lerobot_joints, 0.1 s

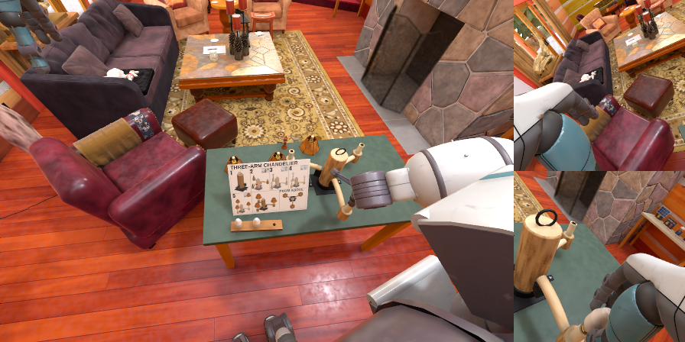R joints 87 91 -125 138 -158 88 -35, 298 -504 860, 2 -2 -100, 21 -98 2, 26, tips 22 35 153, 34 81 155, 9 81 154. L joints 83 34 -36 111 50 -114 46, 686 166 1336, 0 0 -100, -100 0 0, 119, tips 22 14 152, 30 -130 154, 6 -130 154. Torso joints 542. Base. Camera 128 -31 1511, 54 -25 -81, -42 -91 0
{"right_j1.pos": 87.0, "right_j2.pos": 91.3, "right_j3.pos": -124.9, "right_j4.pos": 138.2, "right_j5.pos": -158.0, "right_j6.pos": 88.2, "right_j7.pos": -34.9, "right_grip.pos": 22, "right_thumb_x.pos": 21.7, "right_thumb_y.pos": 34.9, "right_thumb_z.pos": 153.2, "right_index_x.pos": 34.2, "right_index_y.pos": 80.8, "right_index_z.pos": 155.0, "right_middle_x.pos": 9.0, "right_middle_y.pos": 81.4, "right_middle_z.pos": 154.4, "left_j1.pos": 83.4, "left_j2.pos": 34.4, "left_j3.pos": -36.1, "left_j4.pos": 110.9, "left_j5.pos": 50.5, "left_j6.pos": -113.5, "left_j7.pos": 45.8, "left_grip.pos": 100, "left_thumb_x.pos": 21.5, "left_thumb_y.pos": 13.6, "left_thumb_z.pos": 151.9, "left_index_x.pos": 29.9, "left_index_y.pos": -129.6, "left_index_z.pos": 153.6, "left_middle_x.pos": 5.8, "left_middle_y.pos": -130.1, "left_middle_z.pos": 154.5, "t1.pos": 541.9, "forward.pos": 0.0, "left.pos": 0.0, "turn_left.pos": 0.0}

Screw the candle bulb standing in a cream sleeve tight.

{"right_j1.pos": 86.8, "right_j2.pos": 91.6, "right_j3.pos": -125.0, "right_j4.pos": 138.4, "right_j5.pos": -159.0, "right_j6.pos": 87.7, "right_j7.pos": -35.0, "right_grip.pos": 18, "right_thumb_x.pos": 21.5, "right_thumb_y.pos": 36.4, "right_thumb_z.pos": 153.1, "right_index_x.pos": 33.7, "right_index_y.pos": 79.2, "right_index_z.pos": 154.5, "right_middle_x.pos": 8.8, "right_middle_y.pos": 77.9, "right_middle_z.pos": 154.4, "left_j1.pos": 83.5, "left_j2.pos": 34.4, "left_j3.pos": -36.1, "left_j4.pos": 110.9, "left_j5.pos": 50.4, "left_j6.pos": -113.5, "left_j7.pos": 45.7, "left_grip.pos": 100, "left_thumb_x.pos": 21.5, "left_thumb_y.pos": 13.6, "left_thumb_z.pos": 151.9, "left_index_x.pos": 29.9, "left_index_y.pos": -129.6, "left_index_z.pos": 153.6, "left_middle_x.pos": 5.8, "left_middle_y.pos": -130.1, "left_middle_z.pos": 154.5, "t1.pos": 541.8, "forward.pos": 0.0, "left.pos": 0.0, "turn_left.pos": 0.0}
